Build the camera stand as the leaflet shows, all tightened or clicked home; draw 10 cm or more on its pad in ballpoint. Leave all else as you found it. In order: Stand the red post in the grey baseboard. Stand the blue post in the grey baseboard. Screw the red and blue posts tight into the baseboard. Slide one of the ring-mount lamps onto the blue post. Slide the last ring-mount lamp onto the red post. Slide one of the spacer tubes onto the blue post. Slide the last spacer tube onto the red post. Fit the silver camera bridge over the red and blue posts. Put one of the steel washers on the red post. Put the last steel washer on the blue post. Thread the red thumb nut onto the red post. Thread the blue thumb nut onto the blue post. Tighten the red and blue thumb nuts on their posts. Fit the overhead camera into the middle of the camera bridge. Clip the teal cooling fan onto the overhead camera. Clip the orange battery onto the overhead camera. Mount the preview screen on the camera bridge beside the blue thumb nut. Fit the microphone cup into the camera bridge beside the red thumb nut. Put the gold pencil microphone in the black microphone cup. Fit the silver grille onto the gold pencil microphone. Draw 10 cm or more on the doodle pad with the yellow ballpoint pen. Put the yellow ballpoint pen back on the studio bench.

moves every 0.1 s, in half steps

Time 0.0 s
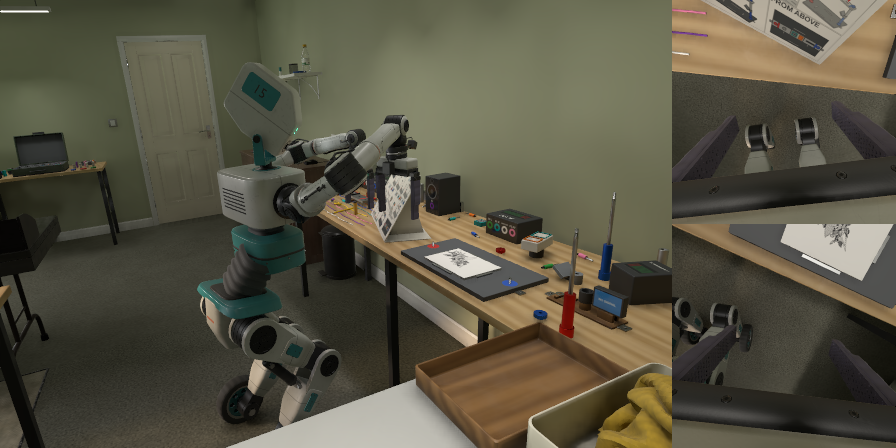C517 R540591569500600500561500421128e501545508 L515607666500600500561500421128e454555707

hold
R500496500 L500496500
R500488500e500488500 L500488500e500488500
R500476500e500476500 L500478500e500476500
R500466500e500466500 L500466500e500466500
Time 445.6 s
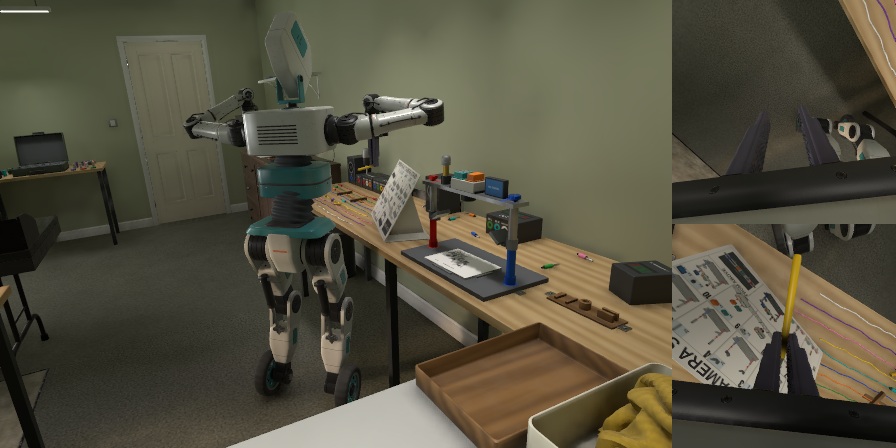C517 R535577711500600501429500571008e585521657 L390560791500600500600500491039e336525750

R483522527500468500500
R482524529500466500500
R482524529500464500500
R482526529500464500500
R482526529502464499500
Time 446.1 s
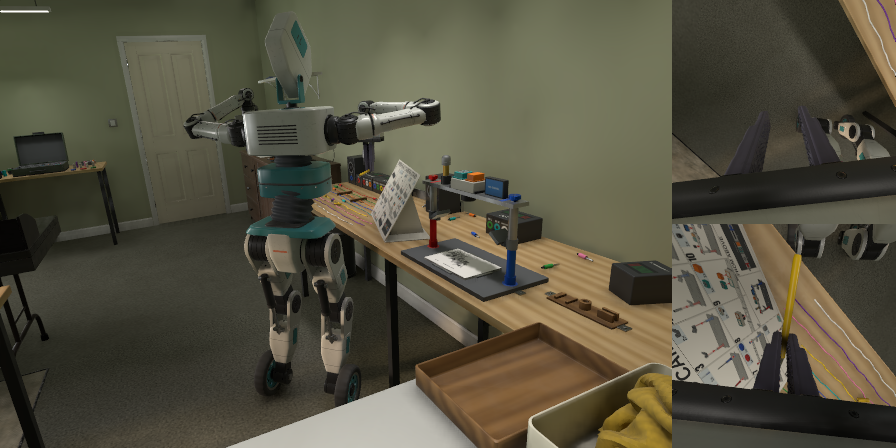C517 R530584719500600500410500544008e585522668 L390560791500600500600500491039e336525750

R481524527502464499500
R481524527501464502500
R480524530501464502500e491502536
R480526530500464500500
R482524529502464499500
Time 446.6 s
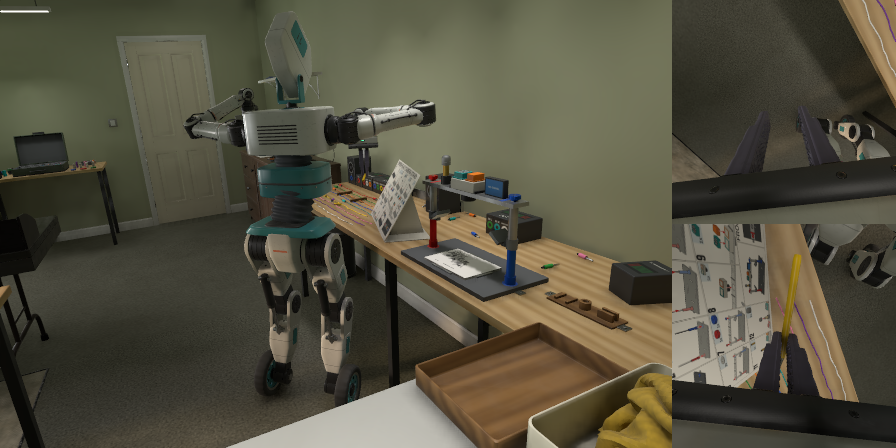C517 R525591727500600500401500511008e582523679 L390560791500600500600500491039e336525750

R482524529500464500500
R482526529500464500500
R482526529500464500500
R482524529502464499500
R482524529503464501500
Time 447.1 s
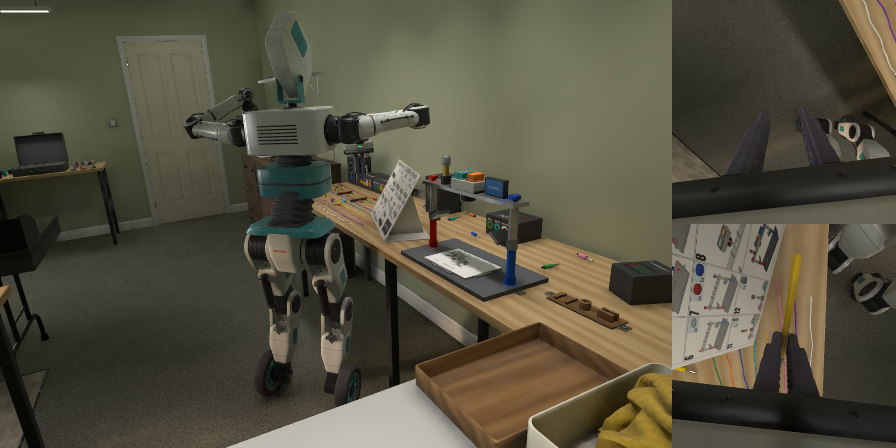C517 R520597735501600500403501476008e579526689 L390560791500600500600500491039e336525750

R480526530501464502500
R480526530500464500500
R482524529500464500500
R482524529500464500500e481504532
R482526529502464499500
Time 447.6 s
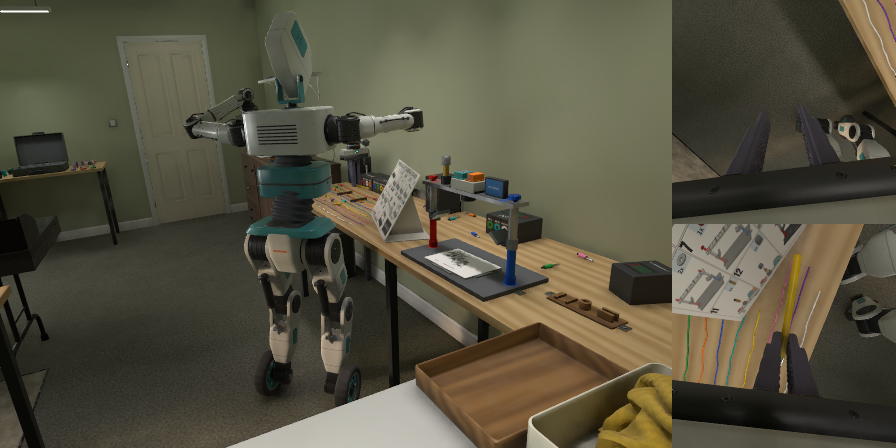C517 R514605743500600500417500444008e574529698 L390560791500600500600500491039e336525750

R482524529502464499500
R481526527500464500500
R482524529500464500500
R482524529501464502500
R482524529501464502500
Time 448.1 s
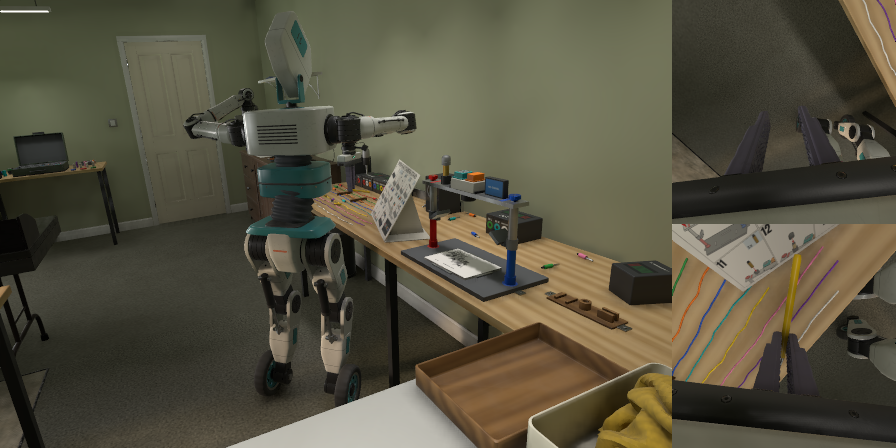C517 R509612751500600500441500419008e568533706 L390560791500600500600500491039e336525750

R480526530500464500500
R480526530502464499500
R482524529502464499500
R482524529500464500500
R482526529500464500500
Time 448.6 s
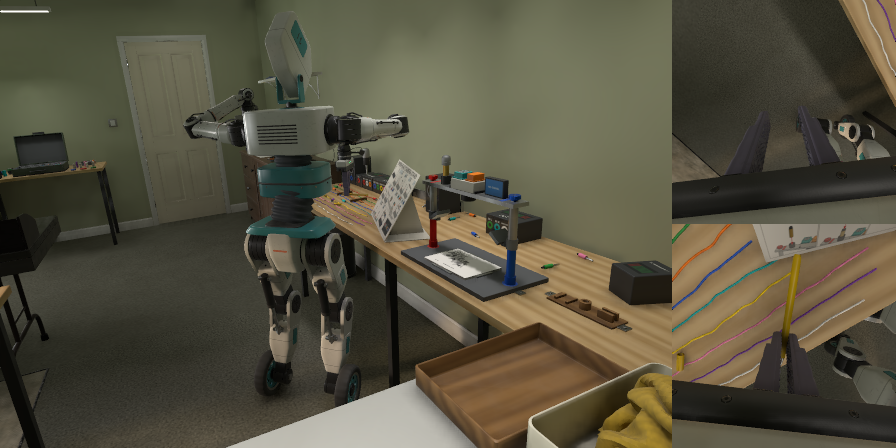C517 R504618759500600500472500404008e561537713 L390560791500600500600500491039e336525750

R482526529500464500500
R482524529501464502500
R479524528501464502500
R482524529502464499500
R482524529502464499500
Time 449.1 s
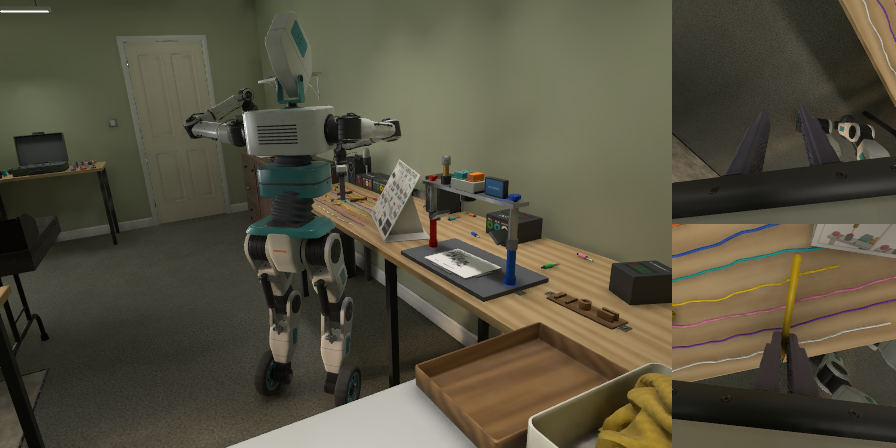C517 R499625767500600500506500400008e553540719 L390560791500600500600500491039e336525750

R482526529500464500500
R482526529500464500500
R480524530502464499500
R480524530503464501500
R481524527500464500500
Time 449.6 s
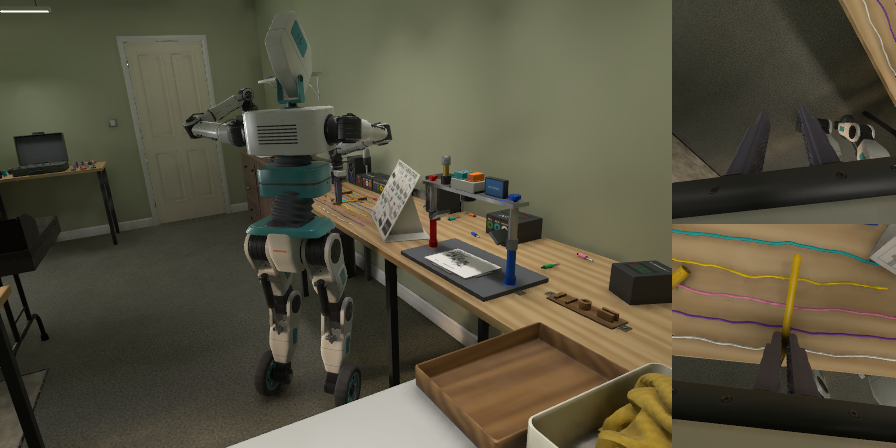C517 R493632775500600500540500408008e544545724 L390560791500600500600500491039e336525750

R485522526500468500500
R487518521502474499500
R491512515502482499500
hold
R501502502500498500500
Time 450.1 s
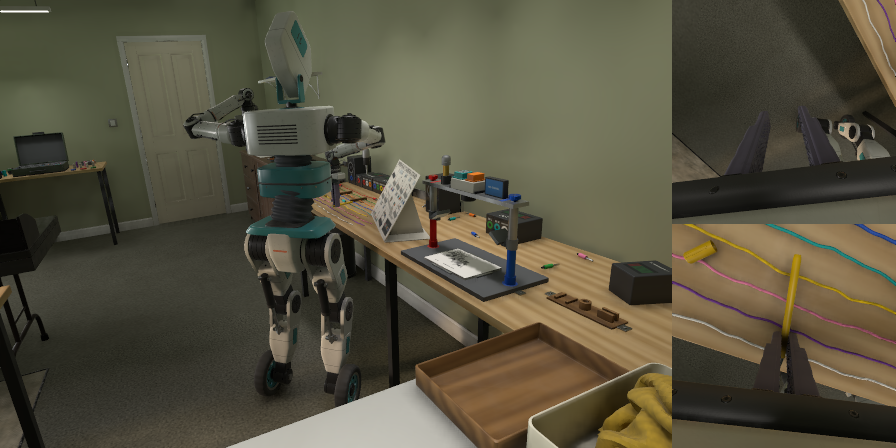C517 R490637780500600500558500419008e538547726 L390560791500600500600500491039e336525750

hold
hold
R500514500
R502530499
R502532499
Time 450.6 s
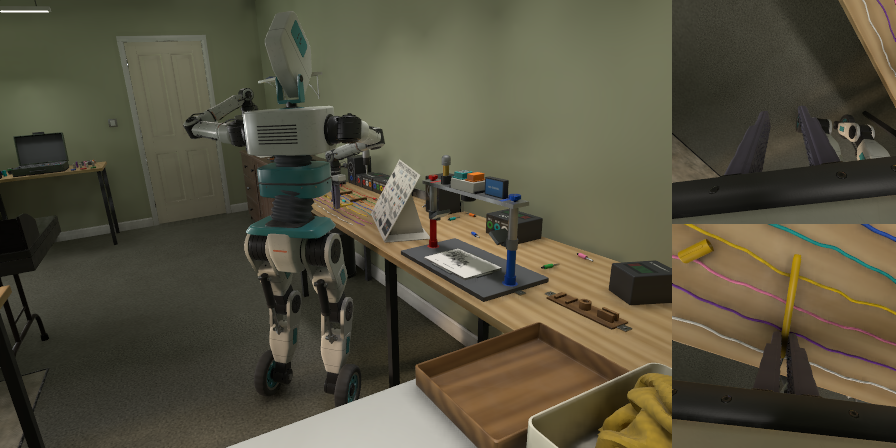C517 R491640780500600500558500419008e537549726 L390560791500600500600500491039e336525750

R500528500
R500520500
R498514501
R500508500
hold
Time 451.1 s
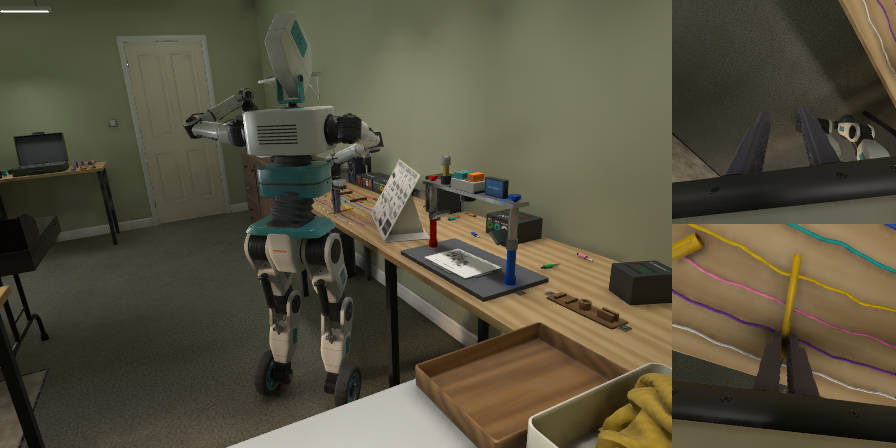C517 R491645780500600500558500419008e536552726 L390560791500600500600500491039e336525750

hold
hold
hold
R500500500501500502516
hold
hold
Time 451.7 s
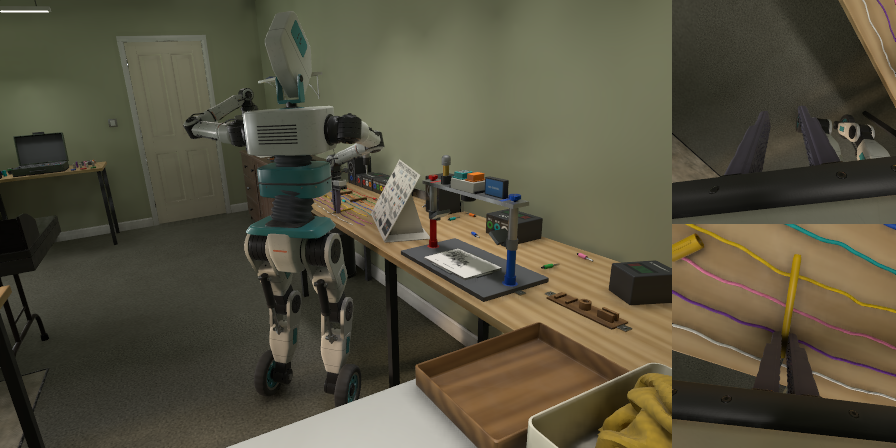C517 R491645780500600501558501419008e536552726 L390560791500600500600500491039e336525750

hold
hold
hold
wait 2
R500482500
R500460500
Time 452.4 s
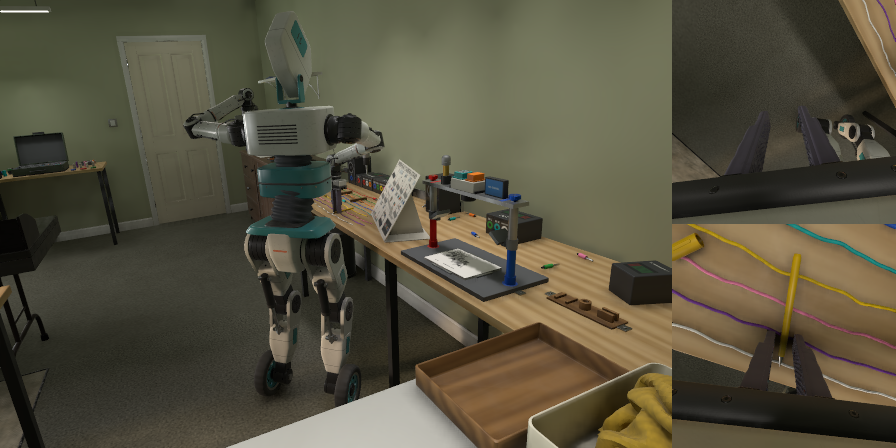C517 R491644780500600500558500419024e537551726 L390560791500600500600500491039e336525750

R500436500
R500422500
R500416500
R500420500
R500438500
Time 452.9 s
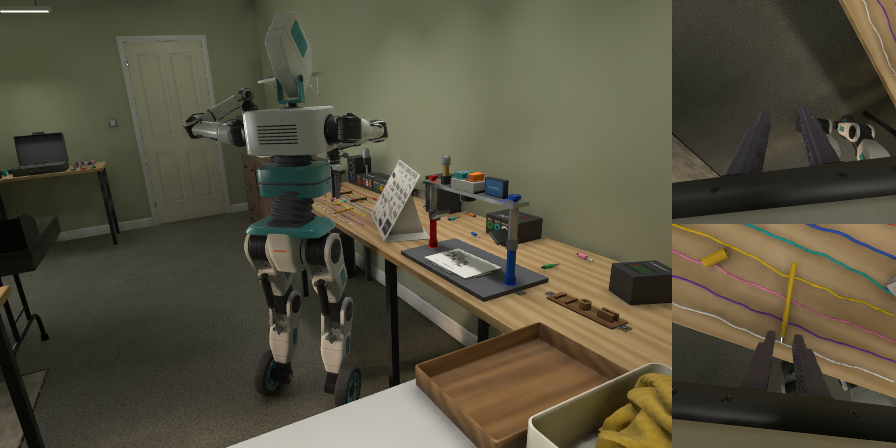C517 R491623780500600501558501419024e541540726 L390560791500600500600500491039e336525750

R500458500
R500478500
hold
hold
hold
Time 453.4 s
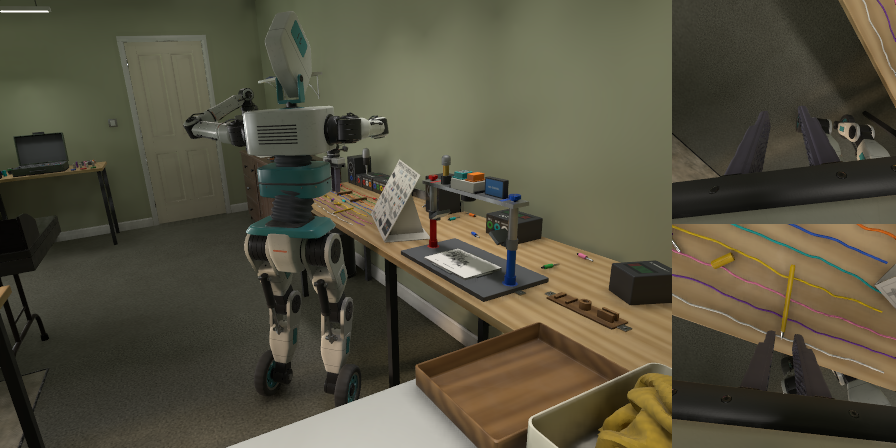C517 R491617780500600500558501419024e542537726 L390560791500600500600500491039e336525750

hold
hold
hold
hold
hold
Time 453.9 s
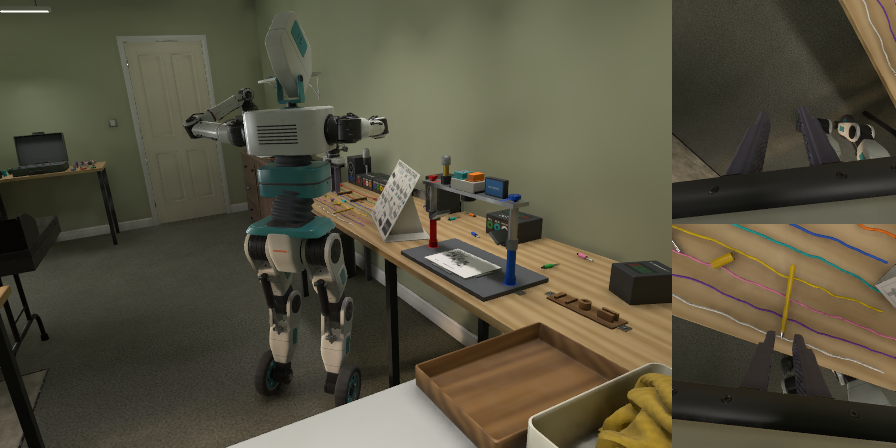C517 R491617780500600500558501419024e542537726 L390560791500600500600500491039e336525750

done
